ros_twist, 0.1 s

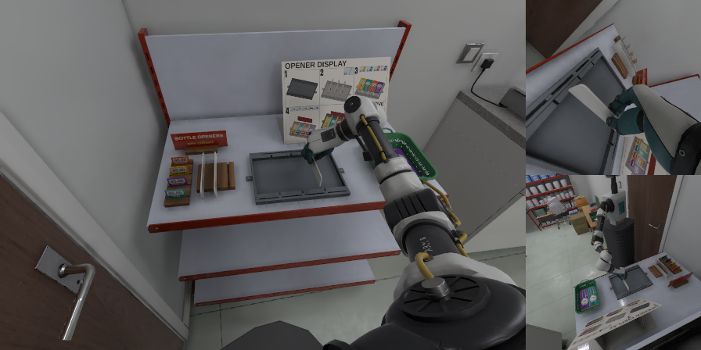R 520 -496 921, 33 -7 -94, 36 93 5, 0, tips 15 41 124, 24 55 125, 7 55 125, -10 42 56, -22 42 51. Base. Head -29 45. Camera 72 -46 1480, 60 -34 -72, -49 -87 1

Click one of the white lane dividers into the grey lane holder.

twist: {linear: {x: -0.023, y: -0.040, z: -0.020}, angular: {x: 0.00, y: -0.01, z: -0.06}}
gripper: {position: 0.000}
thumb: {thumb_x: 0.000, thumb_y: 0.000, thumb_z: 0.000}
index: {index_x: 0.000, index_y: 0.000, index_z: 0.000}
middle: {middle_x: 0.000, middle_y: 0.000, middle_z: 0.000}
ring: {ring_x: 0.000, ring_y: 0.000, ring_z: 0.000}
little: {little_x: 0.000, little_y: 0.000, little_z: 0.000}
cmd_vel: {linear: {x: 0.000, y: 0.000}, angular: {z: 0.00}}
head: {pan: 0.00, tilt: 0.00}
